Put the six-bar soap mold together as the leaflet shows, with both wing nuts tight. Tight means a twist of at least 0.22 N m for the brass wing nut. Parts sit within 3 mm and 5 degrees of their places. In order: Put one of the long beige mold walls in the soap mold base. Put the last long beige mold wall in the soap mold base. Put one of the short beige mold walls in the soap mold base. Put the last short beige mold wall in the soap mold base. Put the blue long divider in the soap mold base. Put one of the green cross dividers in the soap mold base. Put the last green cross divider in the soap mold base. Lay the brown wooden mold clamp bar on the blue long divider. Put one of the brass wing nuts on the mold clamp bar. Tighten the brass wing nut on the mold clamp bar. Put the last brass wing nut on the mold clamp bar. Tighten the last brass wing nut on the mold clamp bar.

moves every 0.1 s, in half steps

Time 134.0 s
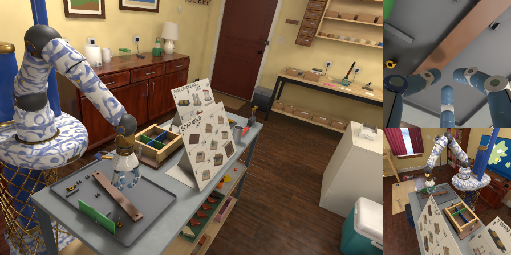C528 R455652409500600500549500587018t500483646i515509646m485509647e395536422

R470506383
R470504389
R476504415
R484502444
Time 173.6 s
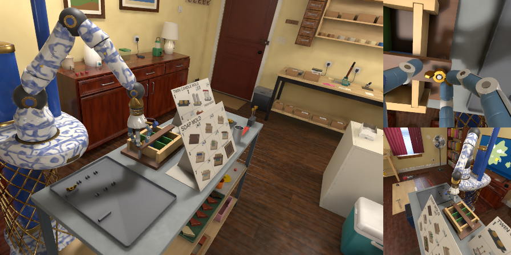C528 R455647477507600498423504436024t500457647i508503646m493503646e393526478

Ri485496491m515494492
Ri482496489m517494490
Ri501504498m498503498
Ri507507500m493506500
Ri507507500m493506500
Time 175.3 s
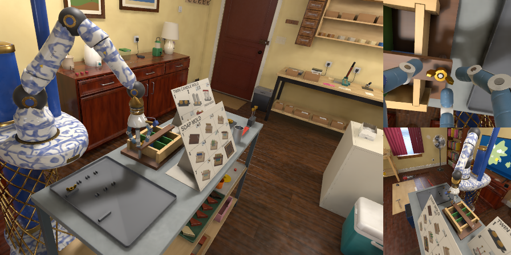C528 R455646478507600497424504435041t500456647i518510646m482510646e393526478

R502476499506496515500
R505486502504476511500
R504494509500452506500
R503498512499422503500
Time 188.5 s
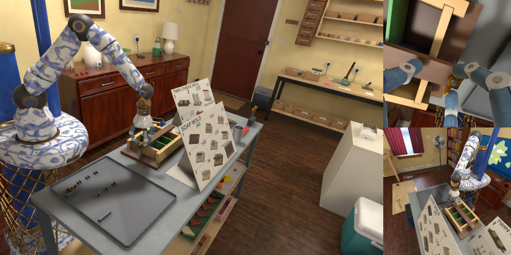C528 R459647481499600500439500421044t500456647i520505646m483518646e398531483

R502500495500590500500i495515501m499483501
R500496496499560498500i496512500m500492500
R499480498499518498500i497506500m502500499
R498466501500484500500i499498499m502506499
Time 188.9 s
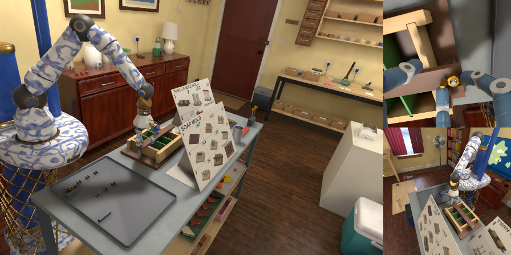C528 R460647480500600501406500467043t500456647i516519647m481503647e397531486

R497474503500480500500i501488498m501506500
Rm500504500
Ri502494500
hold
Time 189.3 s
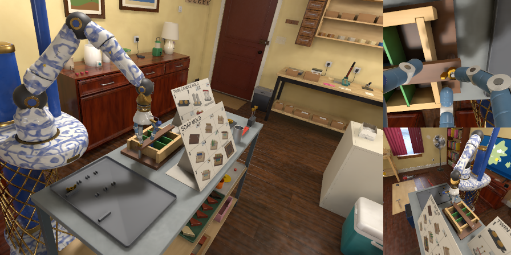C528 R459642480500600500409500458040t500456647i518509646m482510647e395530485

R500500500500496500500
R498500501501476502500i500501500
R499500503501452502500
R497500503500424500500
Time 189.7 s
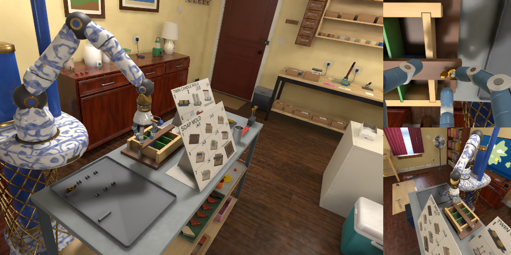C528 R459643481499600501419500441041t500456647i518510646m482510647e396530484

R493500505500400500500
R491498504500390500500
R491498504500390500500
R490500502500390500500
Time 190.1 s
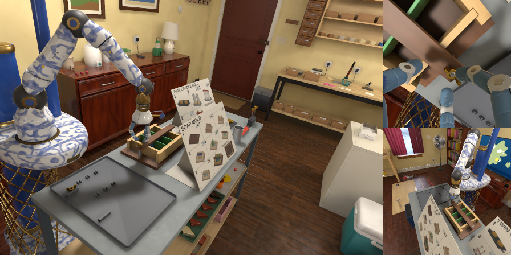C528 R457642482499600500486500401041t500456647i518511646m482510647e395528478

R489500500500390500500
R490500496500390500500
R491500493499390503500
R493500494499390503500
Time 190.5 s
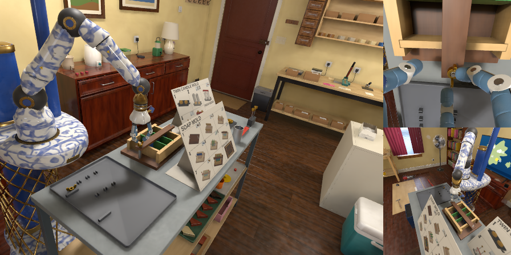C528 R455643481500600499565499424041t500456647i518511646m482510647e395526473

R495498493500390500500
R496498491500390500500
R497500488501390502500
R500500489501388502500
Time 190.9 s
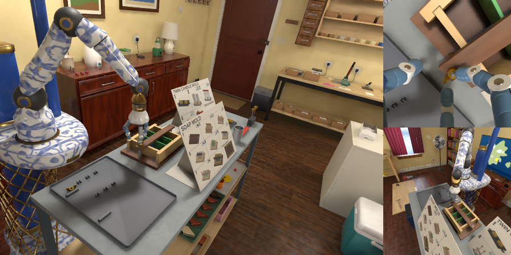C528 R454642479501600499600499498041t500456647i518511646m482510647e395525466

R501500491500390500500
R503500492500390500500e505502481
R506500493500390500500
R509500494500390500500
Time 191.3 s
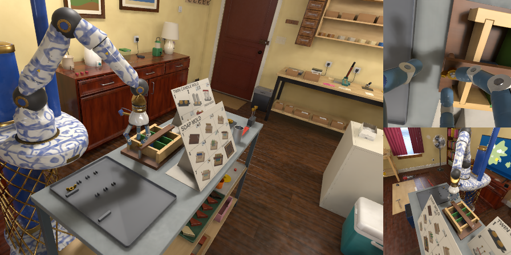C528 R455642477501600500567499574041t500456647i518511646m482510647e396526461

R509500494500390500500
R509500496498388501500
R508500499500388500500
R509498501500390500500
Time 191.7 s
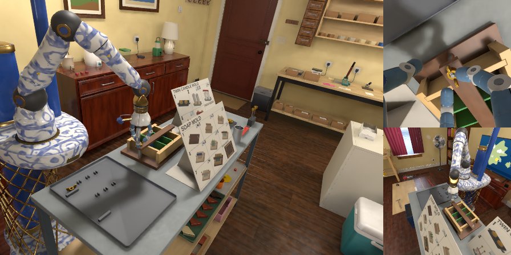C528 R457642477501600501488500599041t500456647i518511646m482510647e398528455

R510498503500390500500
R509500505500390500500
R507500506500390500500
R506500509500390500500
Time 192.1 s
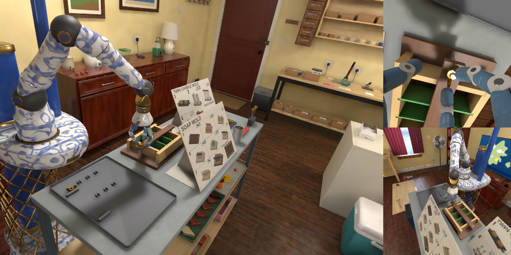C528 R459642477500600501418500557041t500456647i518511646m482510647e401530448

R502502510500394500500
R501508508502414499500
R500514504500436500500
R501520502500462500500
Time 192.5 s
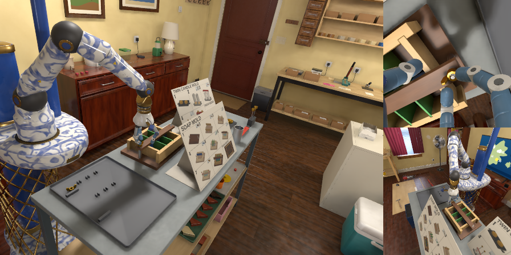C528 R460644479499600501400499494041t500456647i518511646m482510647e405534443

R501520502
R499514498500522500500
R498506494500554500500
R497502493500584500500
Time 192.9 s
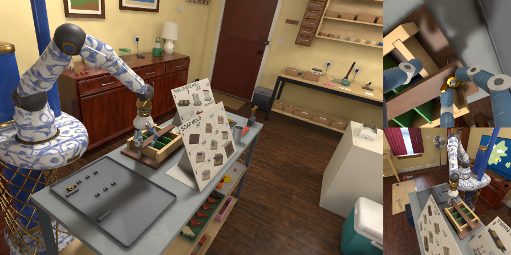C528 R460647479499600501400499508041t500456647i518510646m482510647e406535443

R496500491500602500500
R494500491499610498500i500502501
R493500494500612500500i499503501m500499499
R493498494500612500500i499505501m500498499
